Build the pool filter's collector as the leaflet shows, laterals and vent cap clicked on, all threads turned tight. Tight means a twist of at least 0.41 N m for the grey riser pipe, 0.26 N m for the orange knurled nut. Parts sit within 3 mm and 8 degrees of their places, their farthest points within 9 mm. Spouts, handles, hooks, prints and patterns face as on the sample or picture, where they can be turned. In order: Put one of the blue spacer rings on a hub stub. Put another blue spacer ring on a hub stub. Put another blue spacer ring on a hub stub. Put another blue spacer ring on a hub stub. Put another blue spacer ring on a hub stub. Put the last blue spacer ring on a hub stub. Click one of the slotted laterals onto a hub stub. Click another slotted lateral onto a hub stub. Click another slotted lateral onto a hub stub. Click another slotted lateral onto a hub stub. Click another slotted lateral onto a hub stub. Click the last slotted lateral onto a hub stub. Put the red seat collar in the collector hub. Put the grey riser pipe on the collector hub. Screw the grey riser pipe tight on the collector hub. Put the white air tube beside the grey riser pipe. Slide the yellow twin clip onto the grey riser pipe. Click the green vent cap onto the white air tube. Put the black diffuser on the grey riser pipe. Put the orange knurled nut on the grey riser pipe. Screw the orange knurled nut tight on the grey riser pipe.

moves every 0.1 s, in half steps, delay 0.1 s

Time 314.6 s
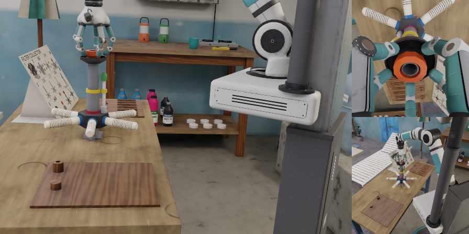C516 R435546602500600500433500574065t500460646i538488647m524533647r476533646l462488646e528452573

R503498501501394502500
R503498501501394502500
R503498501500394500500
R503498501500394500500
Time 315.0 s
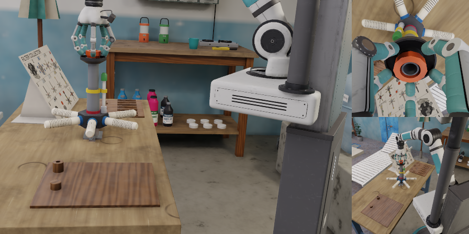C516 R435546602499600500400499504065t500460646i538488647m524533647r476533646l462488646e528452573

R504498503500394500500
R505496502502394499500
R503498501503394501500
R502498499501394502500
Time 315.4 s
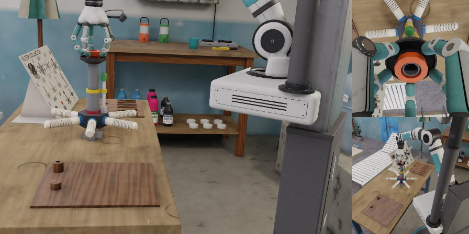C516 R435546603500600500427500431065t500460646i538488647m524533647r476533646l462488646e528452573

R503498501500394500500
R503498501500394500500
R503498501500394500500
R504498500500394500500
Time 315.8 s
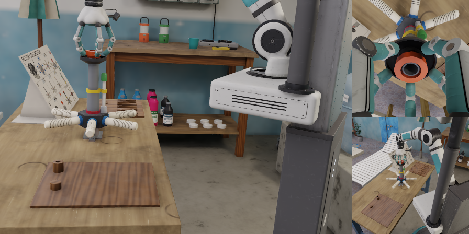C516 R435546602500600500498500400065t500460646i538488647m524533647r476533646l462488646e528452573

R504498500500396500500
R503498501500404500500
R503498501501414502500
R503498501501434502500
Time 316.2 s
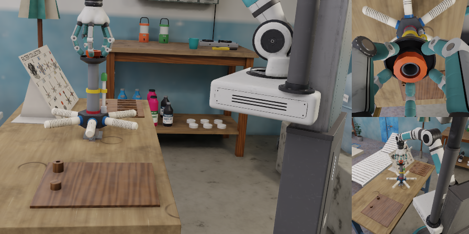C516 R435546602500600500567500426065t500460646i538488647m524533647r476533646l462488646e528452573

R503496501500454500500
R503498501500474500500
hold
hold
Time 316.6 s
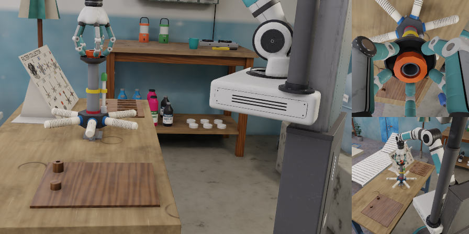C516 R435546602500600500586500449065t500460646i538488647m524533647r476533646l462488646e528452572

hold
R503498501500502500500t500503500i496501500m498497500r502497500l504501500
Rt500507500i493502500m496494500r504495500l507502500
R503498501500502500500t500510500i490503500m494491500r506492500l510503500
Rt500502500i496502499m497496499r502497500l504501499
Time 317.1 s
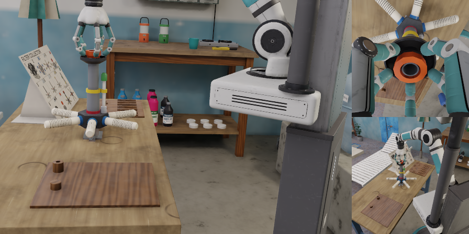C516 R435546602500600500585500448059t500463646i535488647m522531647r478531646l464488646e528452572

R503498501500504500500t500513495i481506492m488484492r511484493l519506492
Rt500501500i498501500m499498500r501499500l502501500
R503496501500506500500t500513495i481507492m488484492r511485492l519506492
R503496501498518501500t500524488i466512479m479471480r520472480l534511480
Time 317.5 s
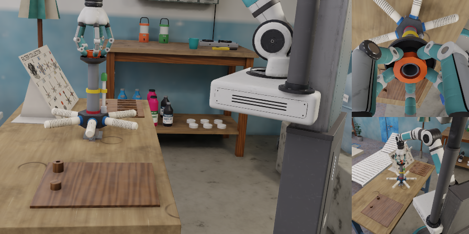C516 R435546602500600500584500446047t500469645i530490646m518525646r482526646l470490646e528452573

R503498501498538501500t500532481i458515468m474464469r525464470l542514469
R503496501500566500500t500529483i460514471m475466471r524466472l540513471
R503496501500590500500t500527485i463513474m477468474r522468475l537513474
R503496501500602500500t500525486i464513476m478469476r521469477l536512476
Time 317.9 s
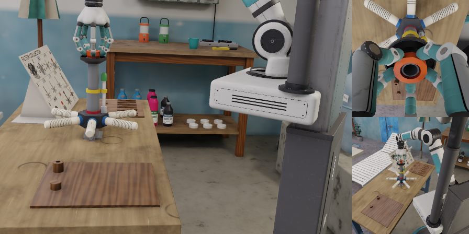C516 R435546602500600500565500424044t500471645i528490646m517524646r483525645l472490646e528452573

R503496501500606500500i465513476l535512476
R503496501500606500500t500524487i465513477r520470478l535512477
R503496501500606500500
R503496501500606500500i466513477l534512477
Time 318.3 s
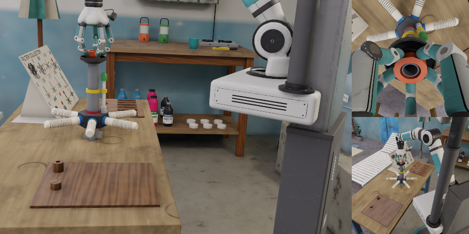C516 R435546602500600500493500400044t500471645i528490646m518525646r483525645l471490646e528452573

R503496501500608500500m479470477
R503496501500608500500l534512478
R503496501500606500500
R503496501500606500500
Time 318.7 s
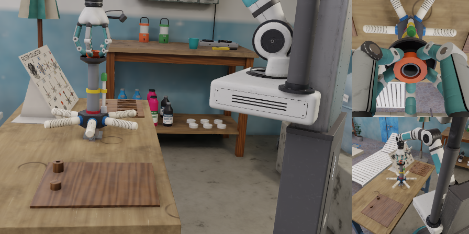C516 R435547602500600500424500436044t500471645i528490646m518524646r483525645l471490646e528452573

R503496501500606500500
R503496501500606500500
R503496501500606500500
R501496502500606500500i466514477r519470478
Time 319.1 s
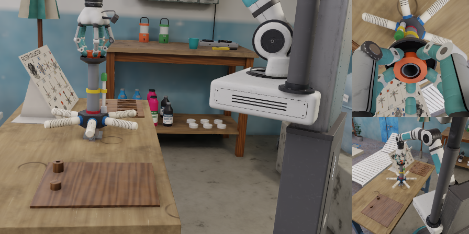C516 R435547602500600500400500509044t500471645i528490646m518524646r483525645l471490646e528452573

R501496502500606500500
R503496501501608502500
R503496501501608502500i467518477m476472477r516468479l535509478
R500498500500478500500i467523477m468477477r507464480l533500480
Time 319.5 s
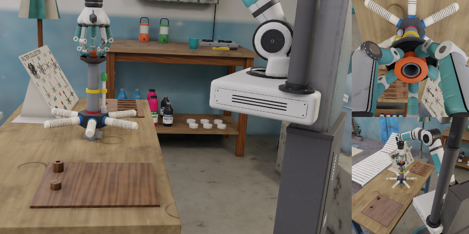C516 R436547603500600500436500577045t500471645i528484646m525520646r491529645l472497645e528452573

Ri471529477m464481477r501460480l535490480
Ri471529477m465481477r502461479l537491479
Rm471478477r509463478l539498477
Ri472523478m474477478r512464478l540501477
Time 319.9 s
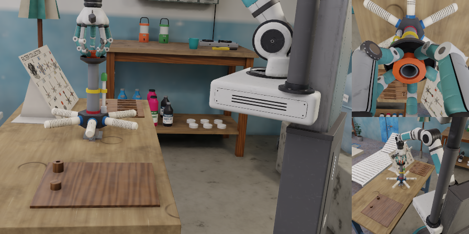C516 R435547602500600500428500570044t500470646i525488645m518522645r484527646l469493646e528453572

Rt500526486i472524478r513463477l541501476
R507498505498508501500
R507498505498512501500m473477478r512463477l541499476
R507498505500514500500
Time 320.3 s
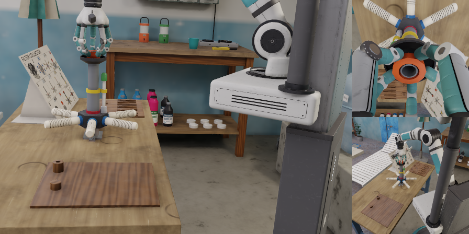C516 R435547602500600500430500571044t500470645i525488645m518521645r484527646l469494646e528453572

R503498501500500500500i473526477m471478477r510462477l542498475
hold
Ri473527477r509461476l542496475
hold
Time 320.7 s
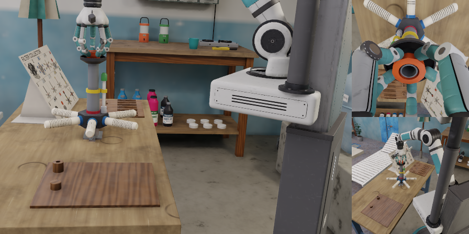C516 R435547602501600501429500570044t500470645i525489645m518522645r483527646l468493646e527453572

hold
Rt500523488i473524479m475477479r512464478l541499476
Rt500511495i487511492m488489493r507484493l518502493
Rt500499500i500500501m500500501r500500501l501500500
R505496502i501500500m500501500r499500500l500499500
Rr499500500l500499500
Rt500500499i500502499m499501499l500499500
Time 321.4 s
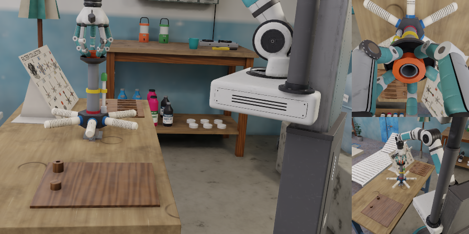C516 R435546602500600501430500571048t500468646i527486646m520523646r483529646l466494646e527453572

R504498503t500499499i501502499m500501499r498500499l499498499
Rt500494500i507501500m502506500r495503500l496496500
Rt500489501i514500500m505512500r491507500l492494500
Rt500487501i516498501m507513501r490509501l491494501
Rt500492501i511498501r494506501
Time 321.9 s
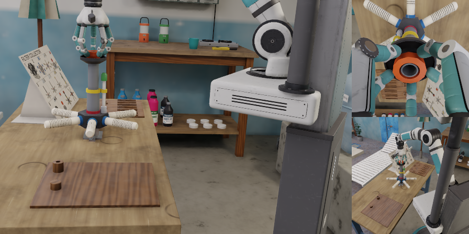C516 R435547602500600500430500571058t500462646i533487646m522528646r479532646l463490646e528453572

Rr497502500
hold
hold
hold
R503496501
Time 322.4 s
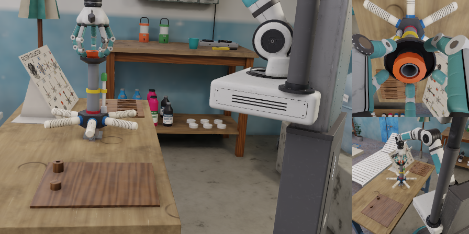C516 R435547602500600500430500572076t500454647i544485647m527537646r473537646l456486647e527453572

R503494501
R503482501
R504466500
R516450496
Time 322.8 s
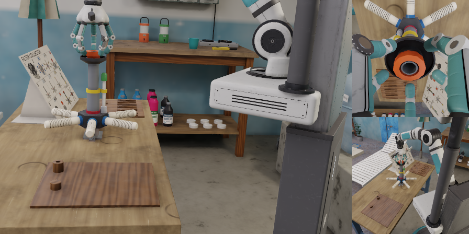C516 R435544602500600500430500572076t500454647i544485647m527537646r473537646l456486647e528452572

R532440492
R558446480
R582464471
R589476470
